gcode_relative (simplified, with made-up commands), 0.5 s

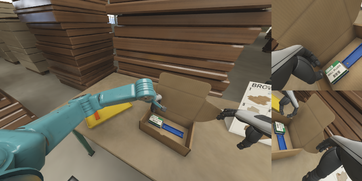R 478 -212 1013, 20 3 -98, 88 44 19, 88, tips 15 -4 125, 21 98 125, 4 99 125. L 527 83 941, 0 0 -100, -98 18 0, 19, tips 17 -35 121, 21 -66 124, 4 -72 124. Base. Head 24 37. Camera 164 35 1336, 73 33 -59, 41 -91 0

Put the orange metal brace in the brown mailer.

T1 G91 G1 X0.0 Y0.0 Z0.0 A0.0 B0.0 C0.0 S88.1
T2 G91 G1 X-2.4 Y110.8 Z-0.2 A0.1 B0.0 C-7.4 S48.5
